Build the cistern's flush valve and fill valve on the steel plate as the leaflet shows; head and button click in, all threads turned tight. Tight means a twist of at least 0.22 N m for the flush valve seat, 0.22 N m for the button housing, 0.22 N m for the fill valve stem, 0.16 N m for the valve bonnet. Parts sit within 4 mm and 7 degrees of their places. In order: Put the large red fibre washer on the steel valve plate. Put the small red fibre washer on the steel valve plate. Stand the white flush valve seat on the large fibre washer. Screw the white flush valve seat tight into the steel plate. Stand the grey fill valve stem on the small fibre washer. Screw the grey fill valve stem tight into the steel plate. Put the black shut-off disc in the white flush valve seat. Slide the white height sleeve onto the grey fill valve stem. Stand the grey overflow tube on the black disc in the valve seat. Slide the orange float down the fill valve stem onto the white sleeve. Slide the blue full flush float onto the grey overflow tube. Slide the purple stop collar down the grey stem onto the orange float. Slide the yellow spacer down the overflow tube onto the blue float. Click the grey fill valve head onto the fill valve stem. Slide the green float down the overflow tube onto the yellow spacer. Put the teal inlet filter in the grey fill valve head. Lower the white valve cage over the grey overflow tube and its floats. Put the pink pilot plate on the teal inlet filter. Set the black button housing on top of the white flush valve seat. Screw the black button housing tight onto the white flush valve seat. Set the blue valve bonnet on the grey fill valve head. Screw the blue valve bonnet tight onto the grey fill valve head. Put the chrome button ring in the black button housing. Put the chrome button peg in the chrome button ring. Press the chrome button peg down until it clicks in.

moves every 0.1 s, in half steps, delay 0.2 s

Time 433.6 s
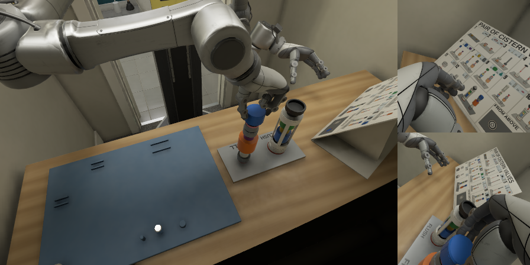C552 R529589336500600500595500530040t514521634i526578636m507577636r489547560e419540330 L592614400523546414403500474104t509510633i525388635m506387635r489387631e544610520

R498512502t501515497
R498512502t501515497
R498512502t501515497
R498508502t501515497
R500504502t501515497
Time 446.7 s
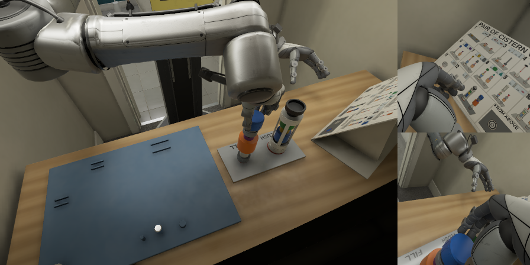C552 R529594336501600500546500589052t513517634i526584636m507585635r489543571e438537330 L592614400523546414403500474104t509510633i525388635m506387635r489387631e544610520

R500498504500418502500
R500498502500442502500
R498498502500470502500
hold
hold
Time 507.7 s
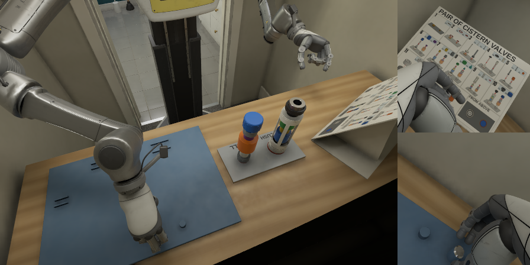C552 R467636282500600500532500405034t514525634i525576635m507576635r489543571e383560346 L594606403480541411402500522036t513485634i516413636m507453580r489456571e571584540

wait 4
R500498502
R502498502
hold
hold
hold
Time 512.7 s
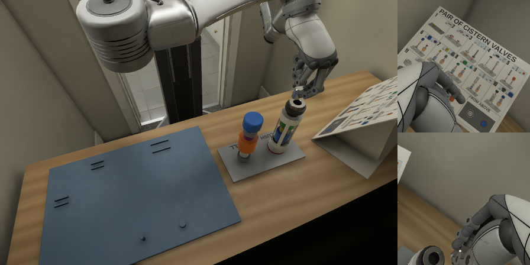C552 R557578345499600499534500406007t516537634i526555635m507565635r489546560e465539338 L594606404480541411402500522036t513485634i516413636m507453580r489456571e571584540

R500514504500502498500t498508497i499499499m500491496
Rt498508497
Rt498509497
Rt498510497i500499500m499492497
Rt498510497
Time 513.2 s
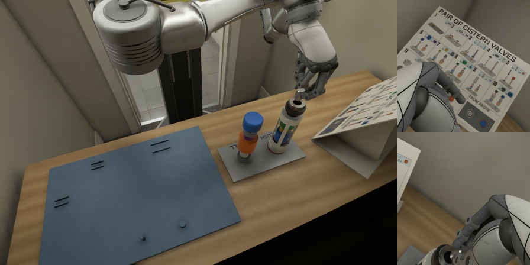C552 R558581346500600500533500406008t516536634i525555634m507565635r489546560e467541339 L594606403480541411402500522036t513485634i516413636m507453580r489456571e571584540

Rt497509498
R496498502t497509498
Rt497510497
R496498502t497511497m500491496
Rt497510497
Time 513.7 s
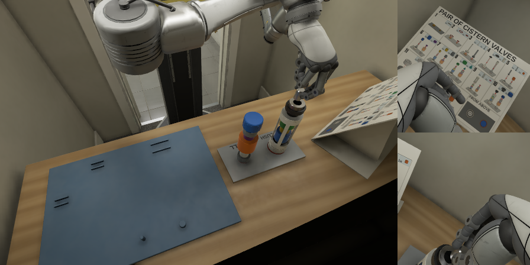C552 R558581347500600500533500406008t516536634i526555635m506565635r489546560e467541339 L594606403480541411402500522036t513485634i516413636m507453580r489456571e571584540

Rt497510497
Rt497510497e504492500
R502502502t497510497e506486500
R506508502502500500500t497510497e506484500
R504512502t497510497e506486500
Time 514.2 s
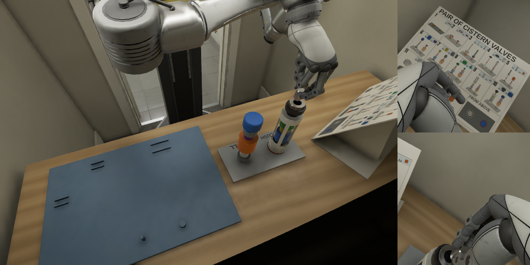C552 R559582347500600499533499406008t516536634i526555635m507565635r489546560e467540339 L594606403480541411402500522036t513485634i516413636m507453580r489456571e571584540

R500512500t497510497e502484498
R498512500t496510497
R498510500t496510497
R496506502t496510497
Rt496510497
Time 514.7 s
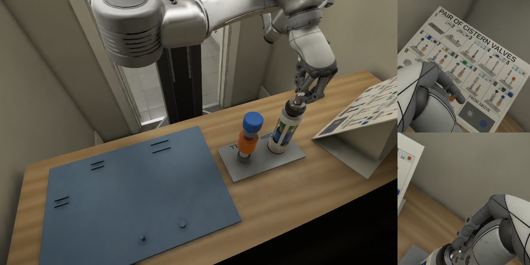C552 R560585347500600500533501406008t516536634i526555635m507565635r489546560e467538339 L594606403480541411402500522036t513485634i516413636m507453580r489456571e571584540

Rt496510497
Rt496510497
R498500500t496510497
R498510500t496510497
R498520502t496510497m500490496
Rt496510497
R498504502t496510497
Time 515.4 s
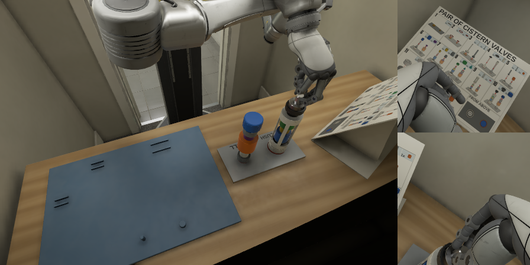C552 R560587347500600500533501406008t516536634i526555635m507565635r489546560e467540339 L594606404480541411402500522036t513485634i516413636m507453580r489456571e571584540

Rt495510497
Rt495510497
Rt496508498m499493497
Rt499503499i500499500m500497499
Rt500500499i500501500m500501500
Rt500499500
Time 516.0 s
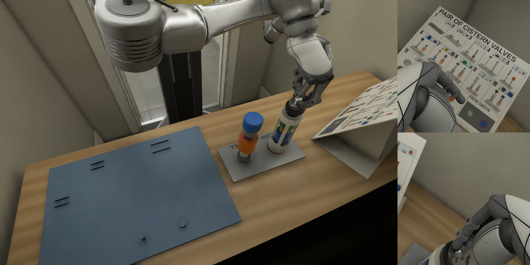C552 R560589347500600500533501406008t516536634i526555635m507565635r489546560e467540339 L594606404480541411402500522036t513485634i516413636m507453580r489456571e571584540

Ri500502500m500501500
Rt500499500i500502500m500501500
Rt500498500i500504500m500503500
Rt499493500i500510501m500507500r500499503
Rt499494500i500513501m500508500r500498506
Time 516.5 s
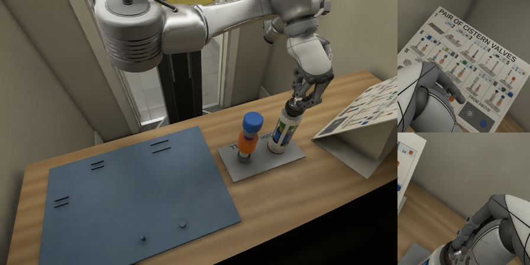C552 R560589347500600500533500406012t516533634i526557634m507567635r489546560e467540339 L594606404480541411402500522036t513485634i516413636m507453580r489456571e571584540

Rt499497500i500511501m500505500r500497507
Rt500501500i500507500m500501500r500499506
Rm500498500r500500505
R496496502r500500503
R496482502r500500502
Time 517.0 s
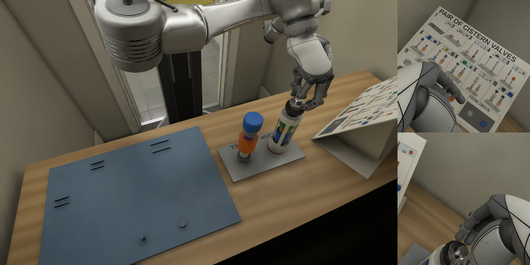C552 R560589347500600500533501406028t515529634i526572635m507574635r489544568e467540339 L594606403480541411402500522036t513485634i516413636m507453580r489456571e571584540

R496466502
R498456502
R498458500
R498472500
hold
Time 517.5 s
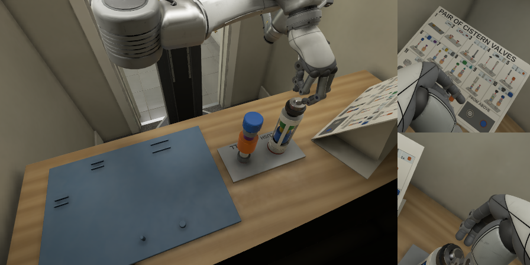C552 R560583347500600500533500406027t515529634i526572635m507572635r489544571e467538338 L594606403480541411402500522036t513485634i516413636m507453580r489456571e571584540

hold
hold
Rt500502500i501505501m500501500
Rt503516499i502526501m500514504r500499507
Rt508544490i503552492m500543504r498509536
Rt513563474i502566476m498573488r494553557
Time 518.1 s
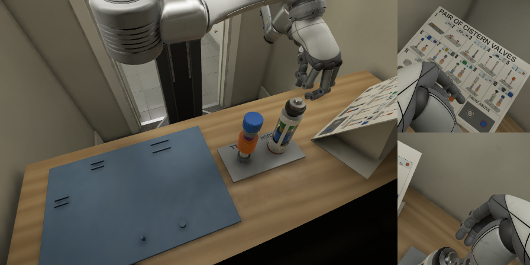C552 R560580347500600500533501406029t516533634i527581637m507576636r489543573e467536338 L594606403480541411402500522036t513485634i516413636m507453580r489456571e571584540

Rt513558467i501551473m497568478r492601533
Rt507532478i500529478r494601495
Rt503511491m499514489r498560475
Rt500501500i499500500m500502498
Rt499493502i493476520m499477513r500495504
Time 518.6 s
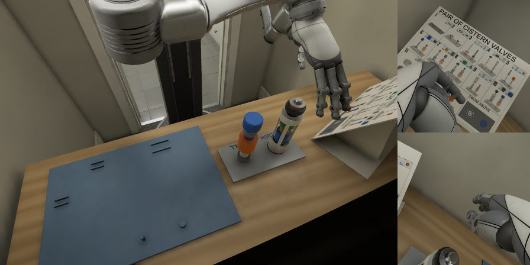C552 R560580347500600500533501406038t530601604i529653607m505658619r481652610e467536338 L594606403480541411402500522036t513485634i516413636m507453580r489456571e571584540

Rt497477497i489440532m499427515r502447523
Rt494458487i492414523m501398479r506401502
Rt494456483i497426507m503420450r508404460
Ri501459498m502465451r506446447
Rt499488491i501484497
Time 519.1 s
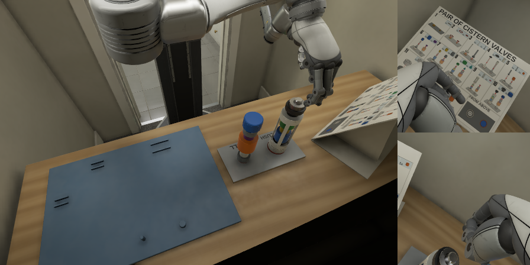C552 R560580347500600501533501406000t525569601i517583639m505563618r485573623e467536338 L594606403480541411402500522036t513485634i516413636m507453580r489456571e571584540

Rt500496496i500497499m500499493
Rt500497498i500496499r500500494
R496508504i500497499
R492524508t500499499i500498499
R492532510498500500500e500514502
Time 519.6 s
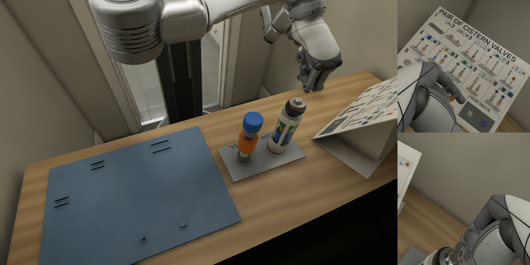C552 R560581347500600500533500406000t523548587i518553635m506547581r489543573e467536338 L594606404480541411402500522036t513485634i516413636m507453580r489456571e571584540

R494526508
R496520504i500498500
R496518502
R496514502i500500501
Ri500502501
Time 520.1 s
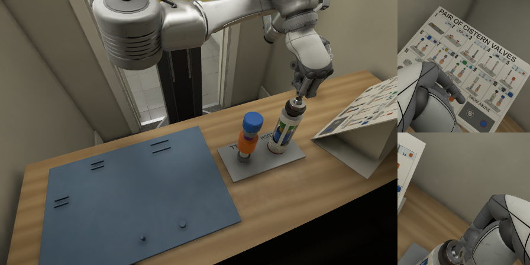C552 R559587348500600499533500406000t523548587i519549633m506547581r489543572e467539339 L594606404480541411402500522036t513485634i516413636m507453580r489456571e571584540

R496504500i499506502
R496494498i499506502
R496478500
R496460500i499505502
R498458502i499503501
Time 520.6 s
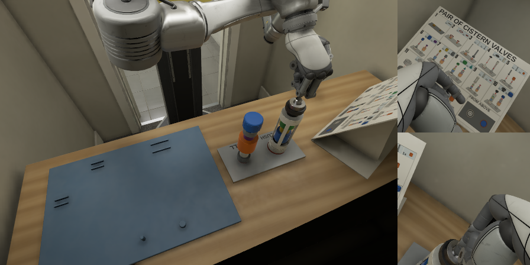C552 R559586348500600500533500406000t522547587i519549634m506547581r489543572e467539338 L594606403480541411402500522036t513485634i516413636m507453580r489456571e571584540

hold
R498492502
hold
hold
R494512496
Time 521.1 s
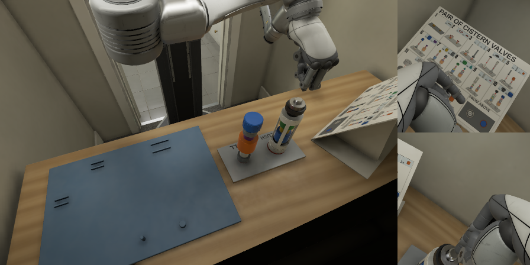C552 R559580348500600500533500406000t522548587i519551634m506547581r489543572e467536338 L594606404480541411402500522036t513485634i516413636m507453580r489456571e571584540

R492524492
R494528492e492508498
R496522496e496508500
R496518500e500512502
R496516502e500512502
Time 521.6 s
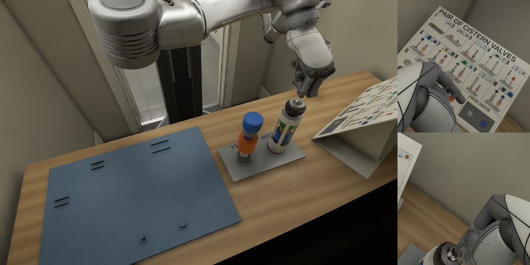C552 R558586346500600500533500406000t522548587i519551634m506547581r489543572e466538338 L594606403480541411402500522036t513485634i516413636m507453580r489456571e571584540

R496518502
R498522502
R498524504
hold
hold
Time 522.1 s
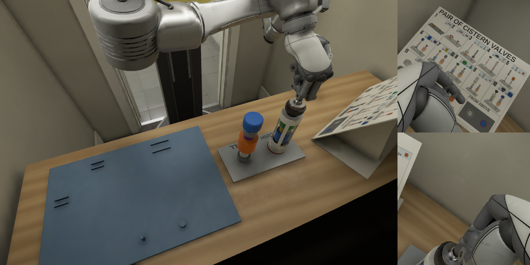C552 R558587346501600499533499405000t522548587i519549634m506547581r489543572e466539338 L594606404480541411402500522036t513485634i516413636m507453580r489456571e571584540

R496512504i499504501
R496500504
R498486504i499504501
R498472504i499505502
R496462504i499503501
R494466502i500502501
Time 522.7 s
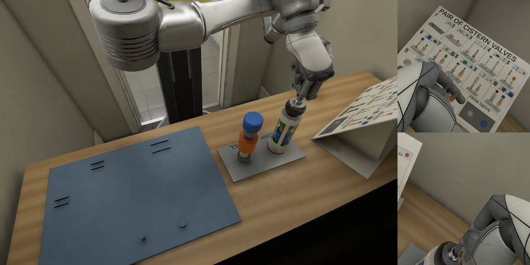C552 R559584346500600500533500406000t522547587i519551634m506547581r489543572e466538338 L594606403480541411402500522036t513485634i516413636m507453580r489456571e571584540

R496478502i500501500
Ri500499500
hold
hold
R478480497500498500500
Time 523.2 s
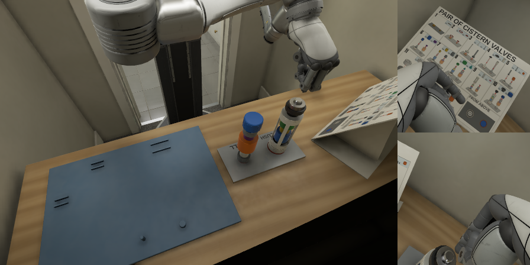C552 R558580346500600500533500406000t522548587i519552634m506547581r489543572e466536338 L594606403480541411402500522036t513485634i516413636m507453580r489456571e571584540

R452466492500494500500e461478481
R419472485500492500500e423486469
R395490482500492500500e397496466
R383502478502492500500
R381504478502492500500
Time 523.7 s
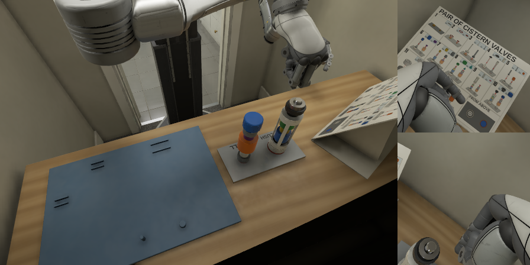C552 R547575344500600499537499407000t522548587i519551634m506547581r489543572e458533334 L594606404480541411402500522036t513485634i516413636m507453580r489456571e571584540

R381506478502490502500
R381506480500490502500e368502493
R381504480500490502500e368498503
R383504480500490502500e361492511
R393504480502492500500
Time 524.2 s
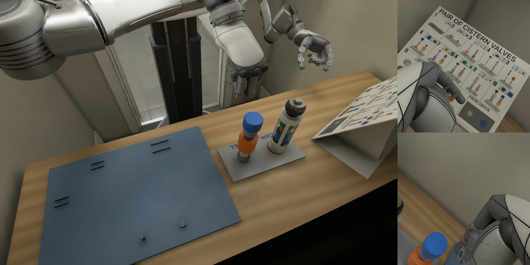C552 R515577338500600499545499411000t522548587i519551634m506547581r489543572e419535329 L594606404480541411402500522036t513485634i516413636m507453580r489456571e570584540

R405506482502494500500
R422502487500494502500
R438502492500494502500
R464500495
hold
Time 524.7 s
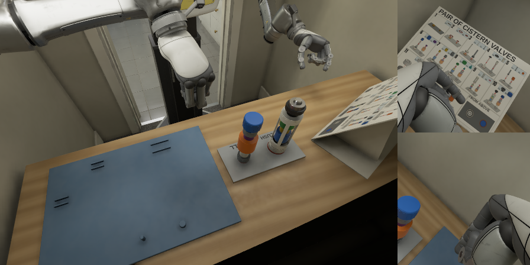C552 R492578333500600499551499414000t522548587i519551634m506547581r489543572e392533335 L594606403480541411402500522036t513485634i516413636m507453580r489456571e571584540

R498500500
hold
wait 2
Rt500500502i500504501
Rt498498519i499519505m500501512r500499505
Rt493481541i500534505m499510533r499501525
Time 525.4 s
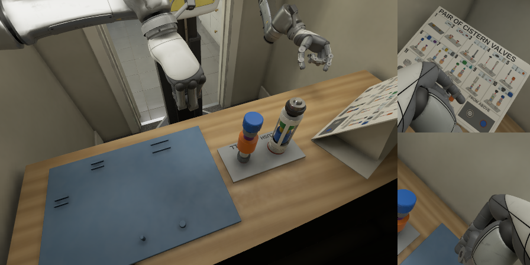C552 R490578333500600500551500414000t522548587i519551634m506547581r489543572e390533336 L594606403480541411402500522036t513485634i516413636m507453580r489456571e571584540

Rt489457543i502550500m499540549r498529553
Rt489447526i506537498m500556541r497559552
Ri506526496m501547519r500559530
Rt497482498i504511497m501526502r502537506
Rt499493498m501514499r502519499
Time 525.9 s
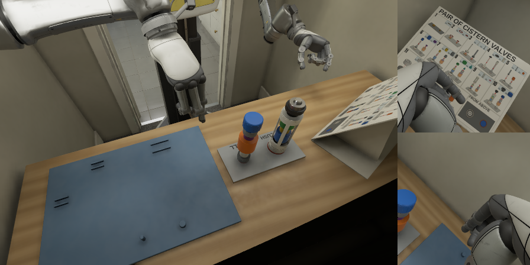C552 R491578333500600500551500414067t512509635i521602638m505582632r487569626e390533336 L594606403480541411402500522036t513485634i516413636m507453580r489456571e571584540

Rr501511499
hold
hold
hold
hold
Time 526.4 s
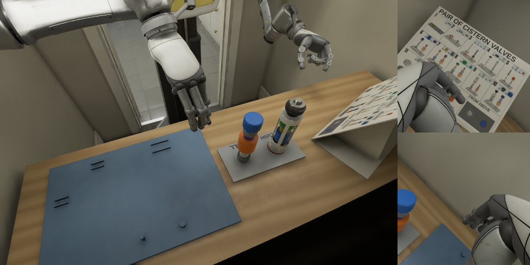C552 R491578333500600500551500414104t509490633i524610636m507613635r489613632e390533336 L594606403480541411402500522036t513485634i516413636m507453580r489456571e571584540

hold
hold
hold
hold
hold
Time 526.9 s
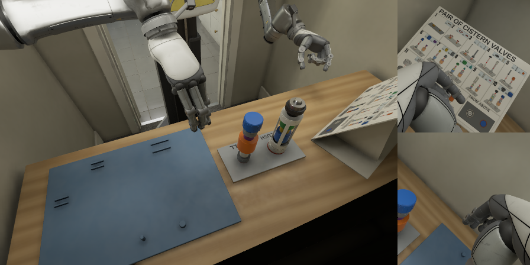C552 R490578333500600500551500414104t509490633i524610636m507613635r489613632e390533336 L594606403480541411402500522036t513485634i516413636m507453580r489456571e571584540

hold
hold
hold
hold
hold
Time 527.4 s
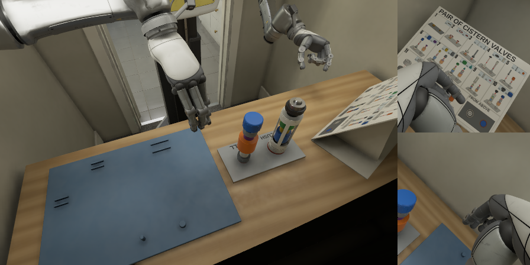C552 R490578333500600500551500414104t509490633i524610636m507613635r489613632e390533336 L594606403480541411402500522036t513485634i516413636m507453580r489456571e571584540

done
